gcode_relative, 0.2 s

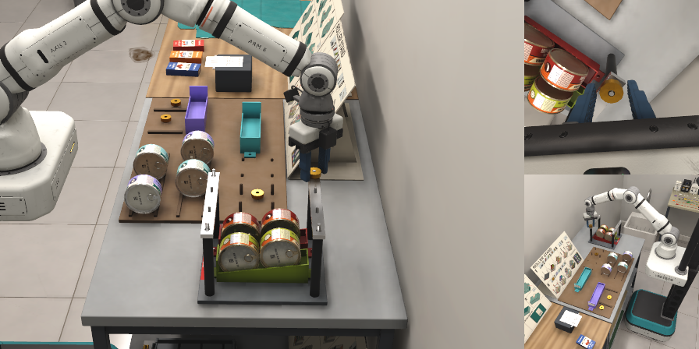R 730 -81 186, 0 0 -100, 76 65 0, 40. Base. Camera 616 -1439 1044, 0 84 -54, 100 0 1

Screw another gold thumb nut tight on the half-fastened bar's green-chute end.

G91 G1 X-2.0 Y2.1 Z14.5 A0.0 B0.0 C0.7 S40.1
